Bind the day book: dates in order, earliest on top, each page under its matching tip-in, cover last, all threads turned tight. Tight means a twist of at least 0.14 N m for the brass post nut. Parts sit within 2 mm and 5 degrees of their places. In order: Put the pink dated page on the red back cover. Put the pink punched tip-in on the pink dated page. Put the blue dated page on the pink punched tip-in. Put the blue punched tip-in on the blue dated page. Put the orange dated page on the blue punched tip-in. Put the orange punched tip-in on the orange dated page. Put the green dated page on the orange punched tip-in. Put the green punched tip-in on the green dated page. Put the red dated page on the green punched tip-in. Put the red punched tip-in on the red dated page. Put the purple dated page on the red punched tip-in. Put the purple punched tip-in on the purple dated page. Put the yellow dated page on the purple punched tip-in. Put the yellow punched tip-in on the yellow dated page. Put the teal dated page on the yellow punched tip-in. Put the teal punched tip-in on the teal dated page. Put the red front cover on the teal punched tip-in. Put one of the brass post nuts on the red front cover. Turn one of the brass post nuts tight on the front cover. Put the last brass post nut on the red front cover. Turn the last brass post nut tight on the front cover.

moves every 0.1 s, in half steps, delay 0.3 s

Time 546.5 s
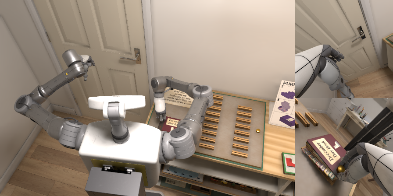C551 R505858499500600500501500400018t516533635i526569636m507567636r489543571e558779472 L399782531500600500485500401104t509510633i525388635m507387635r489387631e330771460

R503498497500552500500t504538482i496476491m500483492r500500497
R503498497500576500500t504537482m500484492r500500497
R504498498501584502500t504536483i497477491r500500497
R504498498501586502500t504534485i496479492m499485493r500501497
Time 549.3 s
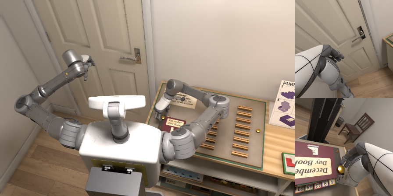C551 R505859499500600501421500438032t515526634i526575636m507574636r489543571e578784458 L399782531500600500485500401104t509510633i525388635m507387635r489387631e330771460

R498492496500430500500
R499494498499450498500
R501496497499480498500m500501500
hold
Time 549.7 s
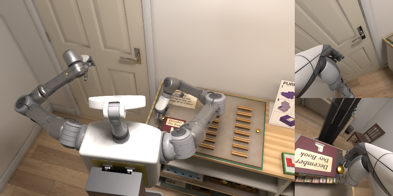C551 R505857499499600501443500418029t515528634i526573635m507573635r489543571e573783462 L399782531500600500485500401104t509510633i525388635m507387635r489387631e330771460

R503498497
hold
hold
R502502499t501503500i500496500m500496500
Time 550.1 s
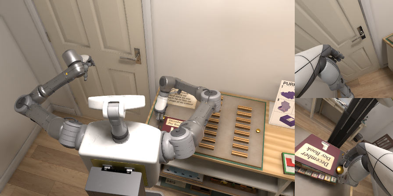C551 R505857499500600500456500410030t515527634i526574636m507574635r489543571e568781466 L399782531500600500485500401104t509510633i525388635m507387635r489387631e330771460

R502506499t501507500i500493500m500493500
R503508497t502510500i500493500m500490500
R503506497t501504500i500499500m500495500
Rt500499500i499497499m500499500
